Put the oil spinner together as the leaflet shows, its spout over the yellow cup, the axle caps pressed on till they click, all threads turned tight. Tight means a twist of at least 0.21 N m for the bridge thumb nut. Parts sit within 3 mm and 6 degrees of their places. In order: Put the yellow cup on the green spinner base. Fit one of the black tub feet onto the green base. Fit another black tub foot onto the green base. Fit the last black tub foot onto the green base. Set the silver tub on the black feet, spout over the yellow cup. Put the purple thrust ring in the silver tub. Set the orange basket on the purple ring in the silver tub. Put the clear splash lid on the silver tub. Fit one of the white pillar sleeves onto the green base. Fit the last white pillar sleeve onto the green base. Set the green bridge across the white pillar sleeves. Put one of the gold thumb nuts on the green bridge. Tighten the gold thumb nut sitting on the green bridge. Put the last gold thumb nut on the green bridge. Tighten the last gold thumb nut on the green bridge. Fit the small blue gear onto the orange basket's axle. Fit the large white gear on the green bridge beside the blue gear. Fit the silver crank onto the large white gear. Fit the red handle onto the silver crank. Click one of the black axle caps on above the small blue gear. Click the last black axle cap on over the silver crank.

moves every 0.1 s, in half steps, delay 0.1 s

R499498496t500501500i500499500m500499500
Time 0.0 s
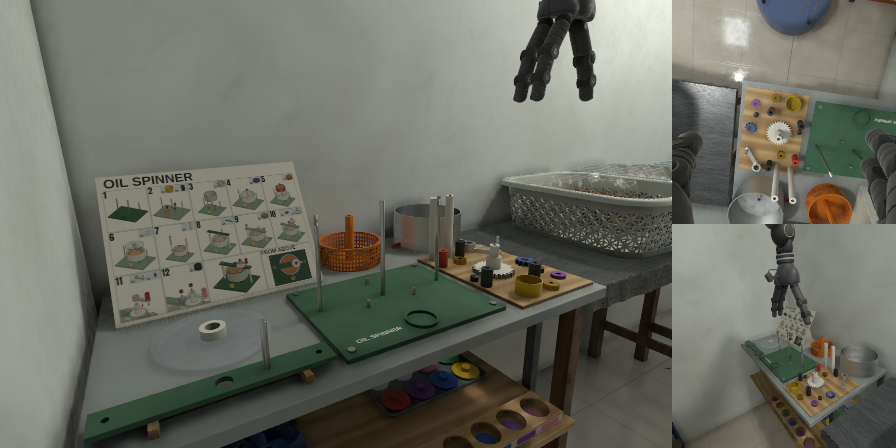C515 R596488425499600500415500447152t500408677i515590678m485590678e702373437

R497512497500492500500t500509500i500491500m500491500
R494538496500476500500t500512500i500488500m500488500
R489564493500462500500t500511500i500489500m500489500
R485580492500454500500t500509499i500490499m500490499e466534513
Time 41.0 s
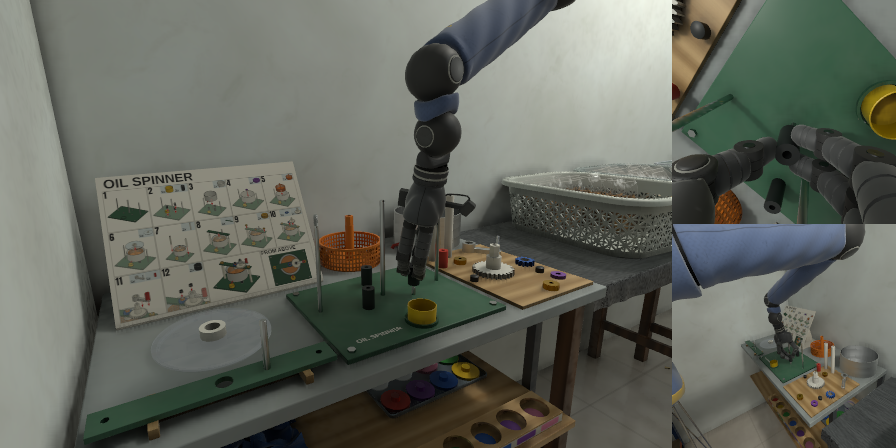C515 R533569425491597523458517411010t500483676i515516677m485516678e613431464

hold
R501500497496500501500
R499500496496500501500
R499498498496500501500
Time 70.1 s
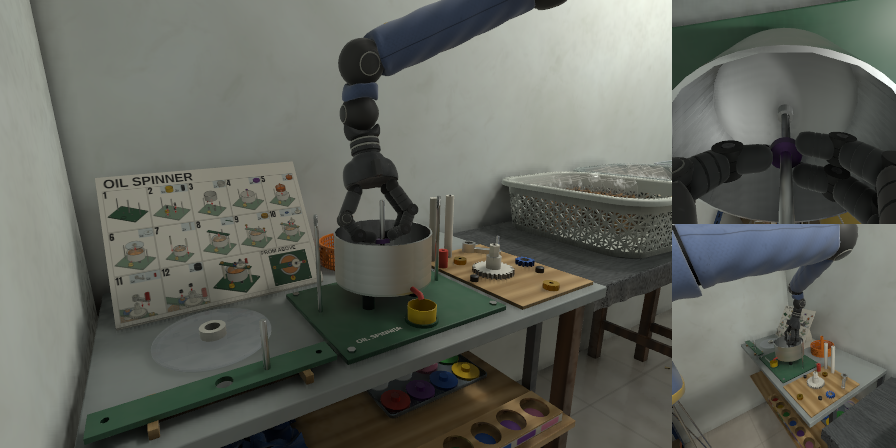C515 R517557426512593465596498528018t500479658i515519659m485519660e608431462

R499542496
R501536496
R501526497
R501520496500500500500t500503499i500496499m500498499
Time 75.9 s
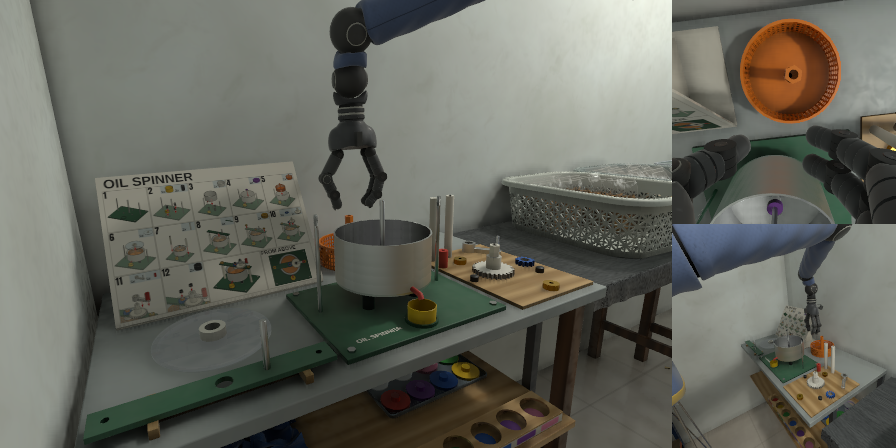C515 R506542468501600499596500529050t500457677i515530678m485529678e608417459

R488510546503500501500t500505500i500499500m500499500
R487510544t500503499i500496499m500496499
R488512542503500503500t500504500i500499500m500499500e479516492
R490518535t500503500i500498500m500499500
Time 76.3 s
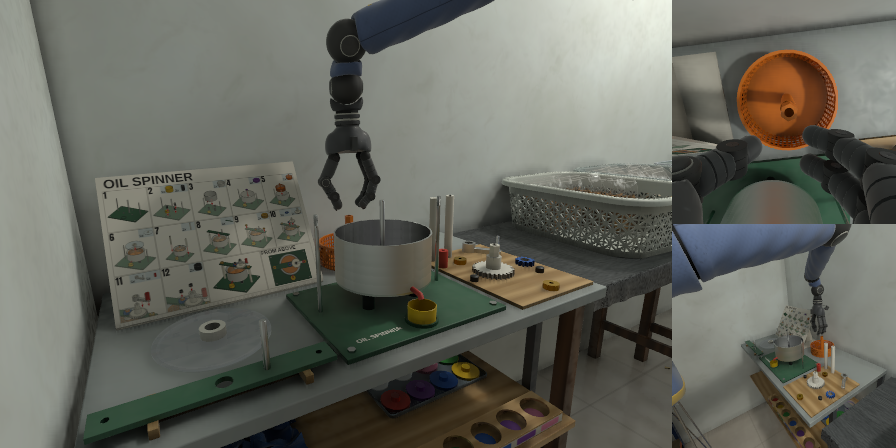C515 R503545479500600499596500529038t500467677i515527678m485527678e605421458

R494520525t500505499i500497500m500498500
R497514509t500503500i500500501m500501500
Ri500499500m500499500
Ri500502500m500501500
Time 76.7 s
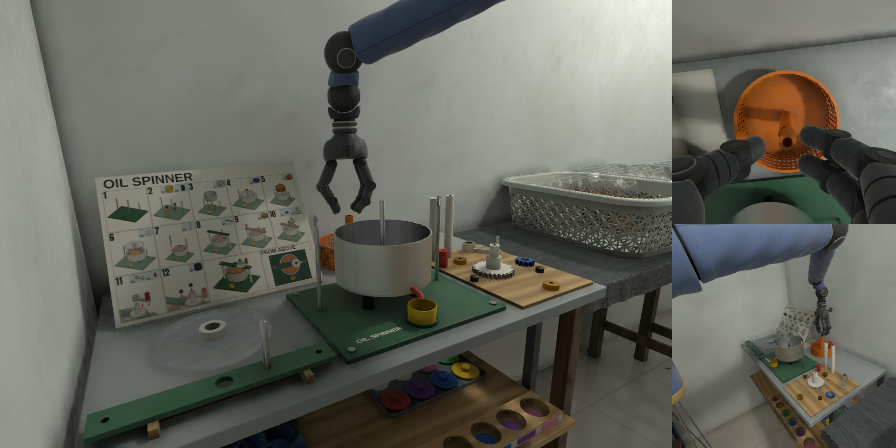C515 R502549485499600500596501529031t500472676i515525678m485525678e602423457

hold
hold
hold
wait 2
R499496496
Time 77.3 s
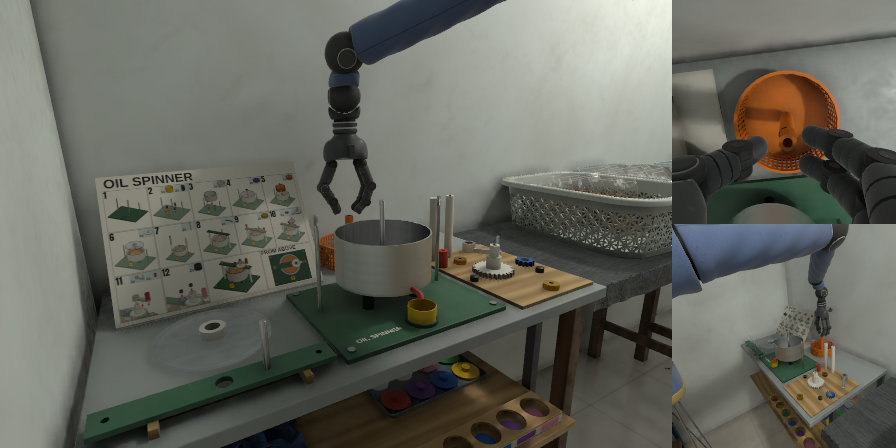C515 R502549485499600500596501529031t500472677i515526678m485526678e603423457

hold
hold
hold
R503520497
R503544497
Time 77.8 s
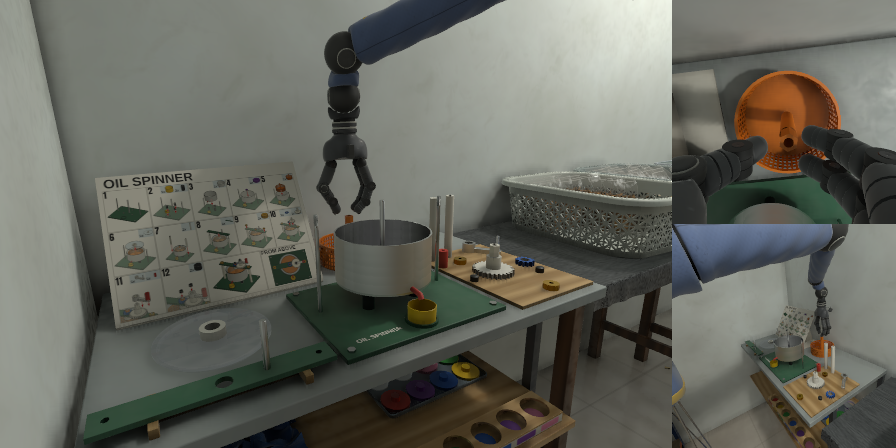C515 R501549485499600500596501529031t500472677i515526678m485526678e602423457

R503554497
R501546497t500504500i500496500m500496500
R501528497t500505500i500495500
R501508497t500505500i500495500m500496500
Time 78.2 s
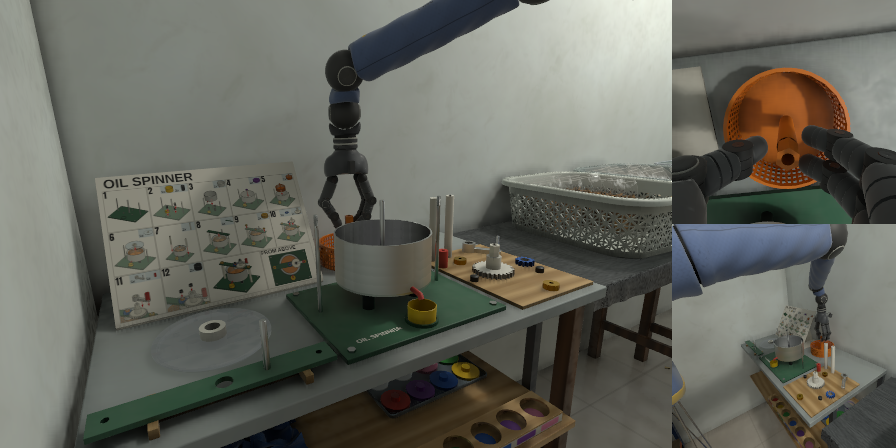C515 R502560485499600500596501529030t500473677i515526678m485525678e601430457

Rt500505500i500495500m500496500
Rt500505500i500495500m500496500
Rt500505500i500495500m500496500
Rt500505500i500495500m500496500
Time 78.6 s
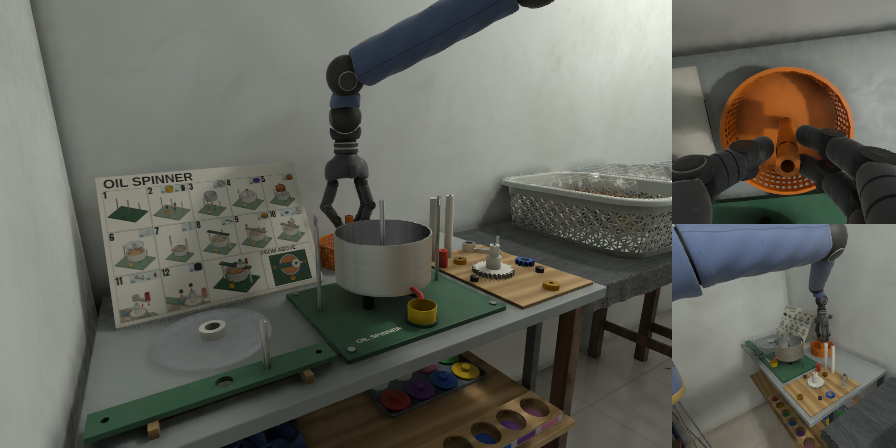C515 R502561485499600500596501529018t500480677i515520678m485520678e601431458

Rt500500499i500495500m500496500
Rt500499500i500498500m500501500
Rt500507497i500495498m500495498
Rt500516494i500491496m500491496
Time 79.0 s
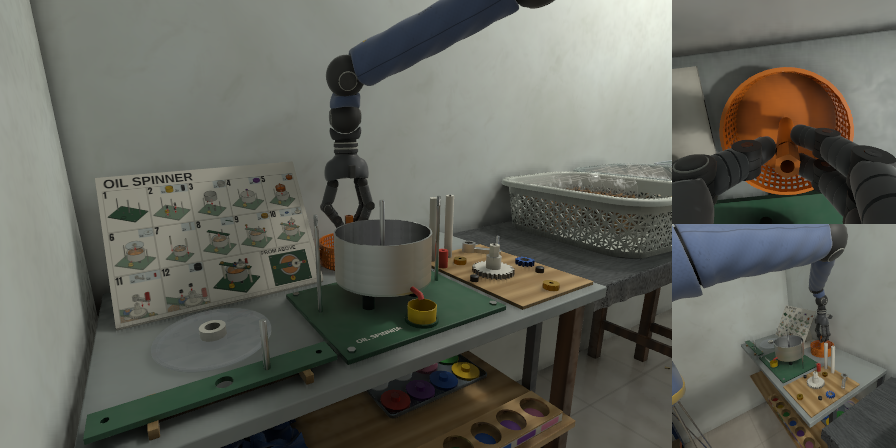C515 R502561485499600500596501529014t500481677i515516678m485518678e601431458

Ri500490495m500490496
Rt500512495i500491496
Rt500512495m500489496
hold
Rt500513495
Ri500491497
Rm500488496
R499482498t500514494i500490496
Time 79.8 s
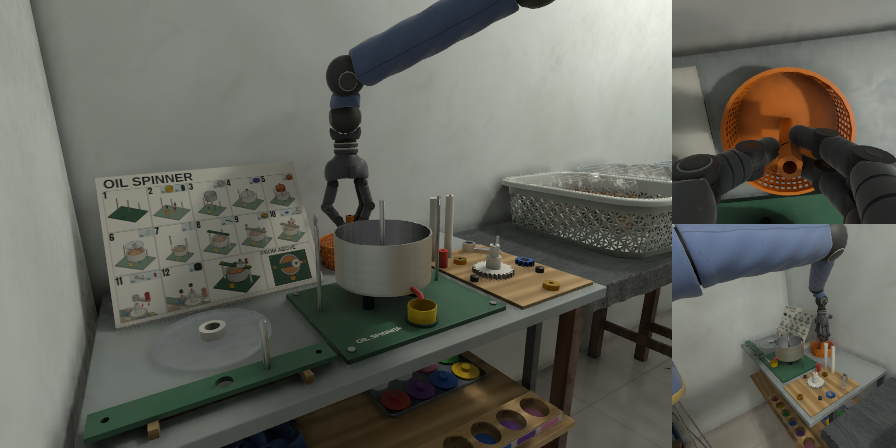C515 R502561485499600500596501529009t500485676i515514677m485517677e601431458

R501456497
R501426496t500515494m500487495
R501402491t500516493i500489496m500486495
R504392482t500517492i500488495m500485494
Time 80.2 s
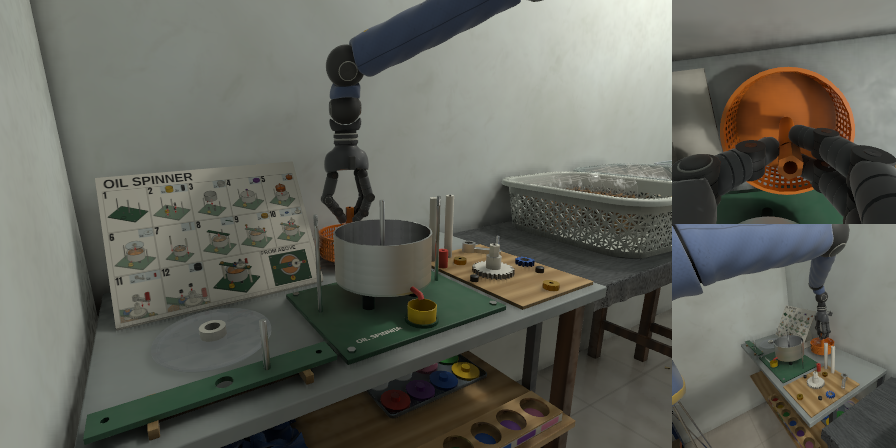C515 R502554485499600500596501529008t500485676i515514677m485517678e603426458

R508390472
R510396459
R512404446
R516412434e518446492
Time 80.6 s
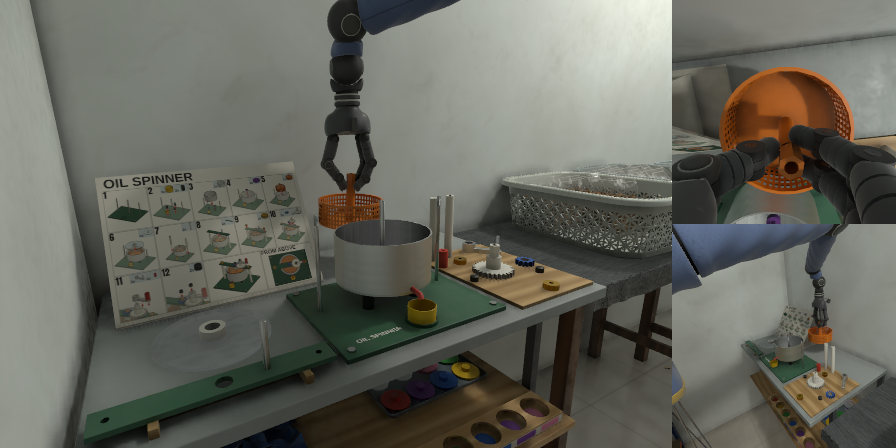C515 R503531480498600501596502529008t500485676i515514677m485517678e608412458

R521422424
R521430415
R522438408
R523444404
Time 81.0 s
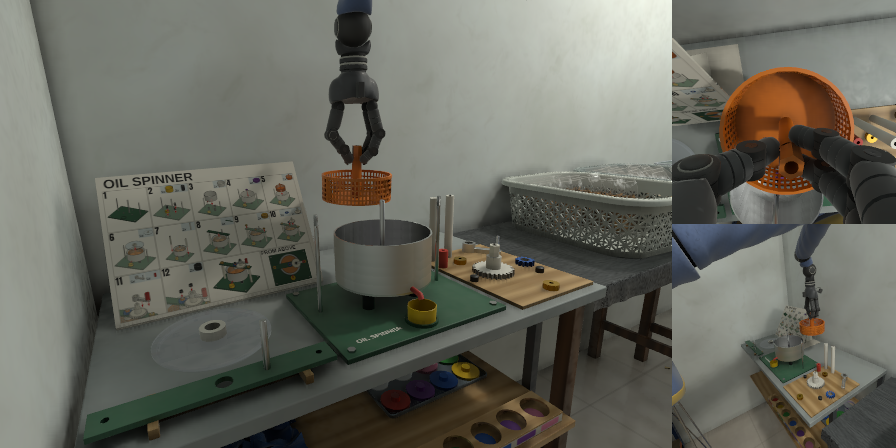C515 R507515464498600501596502529008t500485676i515514677m485517678e615401457

R523448402e510452484
R523448404e506438475
R523446402e506448479
R523464404e503474489
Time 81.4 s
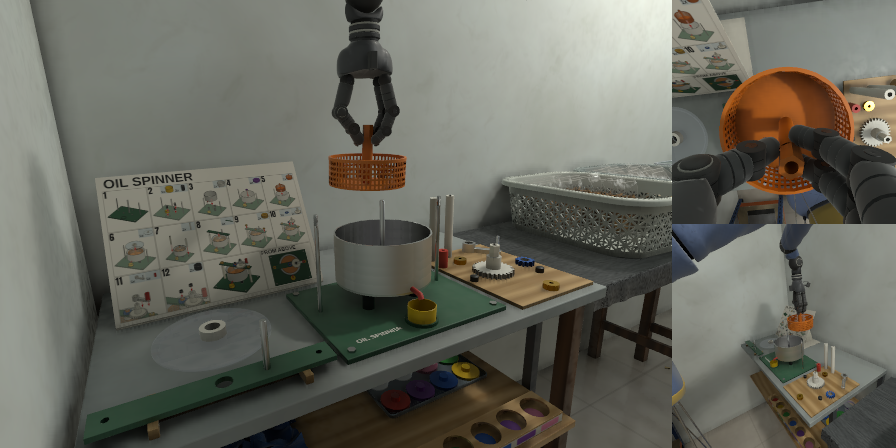C515 R512504445498600501596501529008t500485676i515514677m485517678e619389454

R523494410
R517524431
R507540464
R502538487
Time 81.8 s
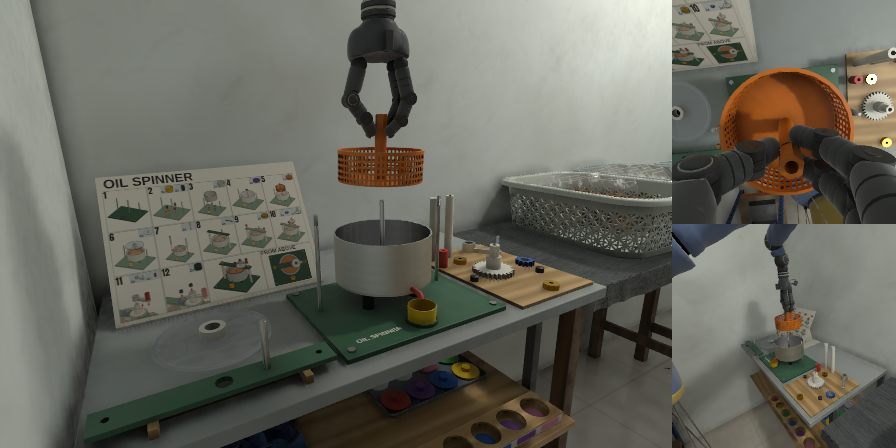C515 R516503426498600501596501529008t500485676i515514677m485517678e619388453

R500522494
R501504496
hold
hold
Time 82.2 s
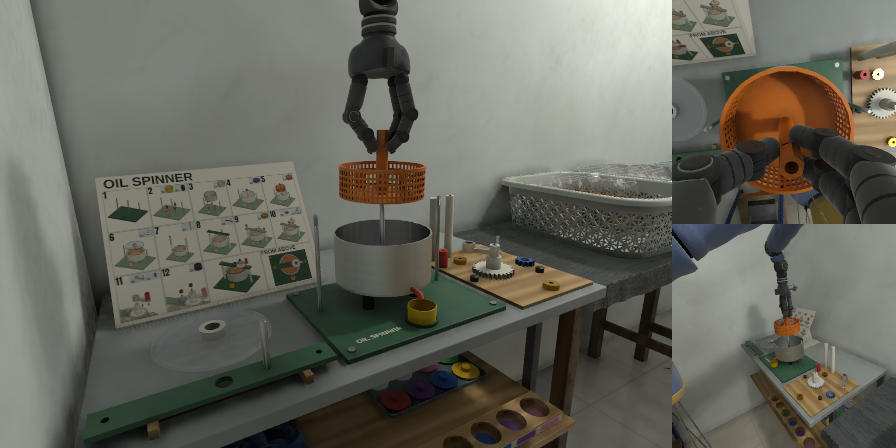C515 R516508426499600500596501529008t500485676i515514677m485517678e618390454

hold
hold
hold
R501502496
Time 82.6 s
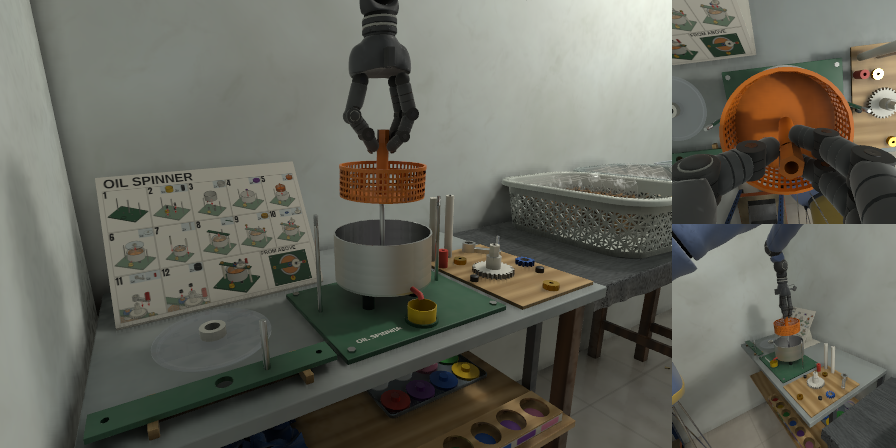C515 R516508426499600500596501529008t500485676i515514677m485517678e618390454

R503506495
R503508497
R501506497
R501506497t500516493m500484494
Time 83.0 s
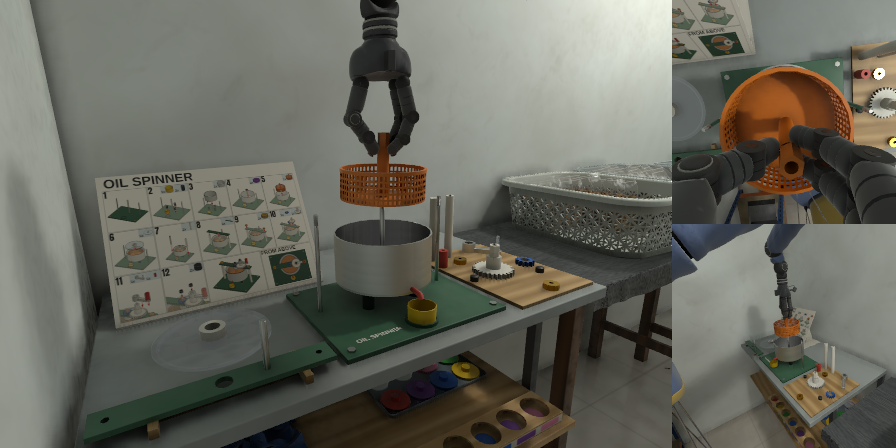C515 R517509426499600500596501529008t500485676i515514677m485517678e618391454

R501506496
R501506496
R499504496
hold
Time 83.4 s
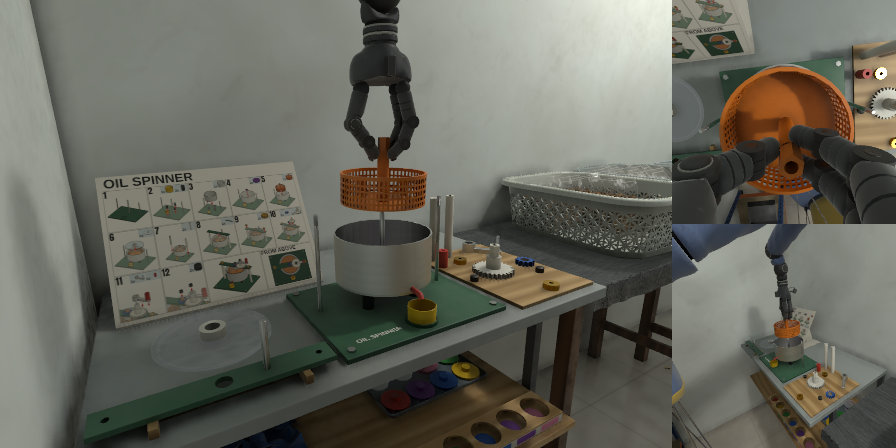C515 R517511426499600500596501529008t500485676i515514677m485517678e618392455

R501496497
hold
hold
hold
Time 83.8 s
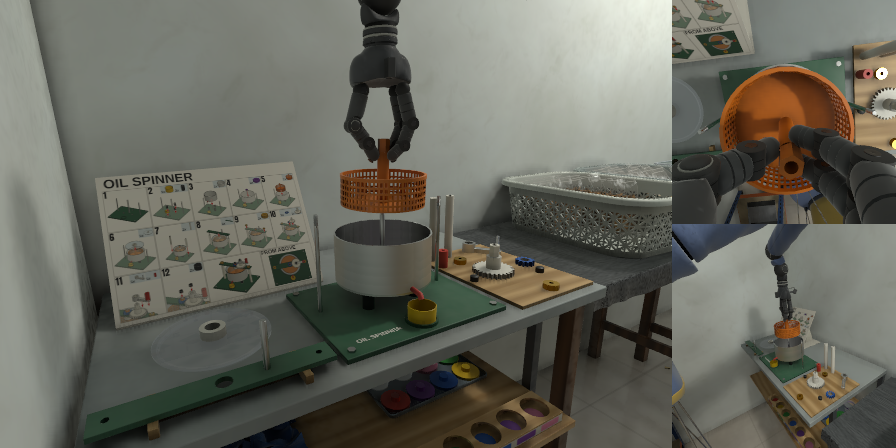C515 R517512426499600500596501529008t500485676i515514677m485517678e618392455

R497522497501500496500
R492546496502500493500
R492562496e463536497
R497564497e478538505
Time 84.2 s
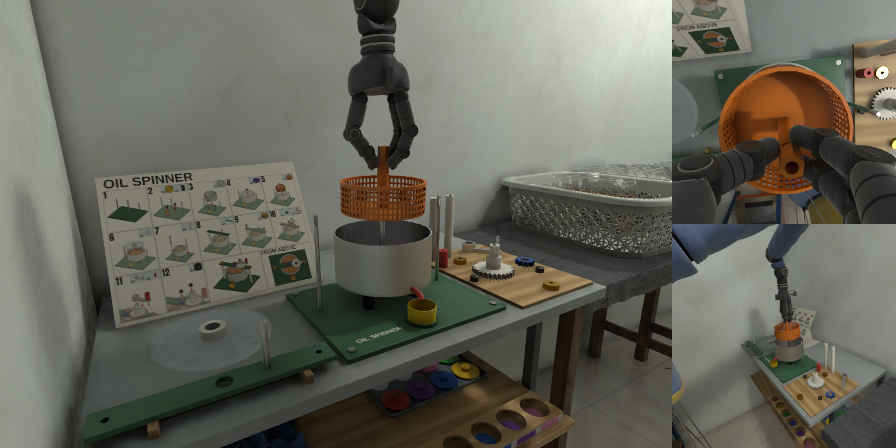C515 R516517426502600500596498529008t500485676i515514677m485517678e614395454

R501566497500500500500e484540508
R503566497
R501564497
R499560498
